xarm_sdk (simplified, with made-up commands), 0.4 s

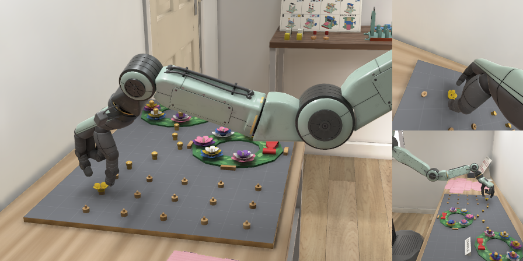R 873 -55 61, 3 -1 -100, 88 -48 3, 30, tips 20 22 148, 20 89 150, 8 53 90, -13 48 80. Camera 461 947 550, 18 -92 -35, -98 -18 -3
arm.set_servo_cartesian([872.9, -54.7, 61.0, 178.3, -0.1, 61.2])
arm.set_gripper_position(218)
arm.move_thumb(19.6, 22.4, 148.5)
arm.move_index(19.6, 89.4, 150.4)
arm.move_middle(7.6, 52.8, 89.7)
arm.move_ring(-13.5, 48.4, 79.5)

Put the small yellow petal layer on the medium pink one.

arm.set_servo_cartesian([874.0, -57.0, 42.4, 178.2, -0.2, 61.2])
arm.set_gripper_position(158)
arm.move_thumb(19.6, 27.4, 148.5)
arm.move_index(19.7, 83.5, 149.7)
arm.move_middle(7.9, 52.8, 89.3)
arm.move_ring(-13.5, 48.4, 79.8)
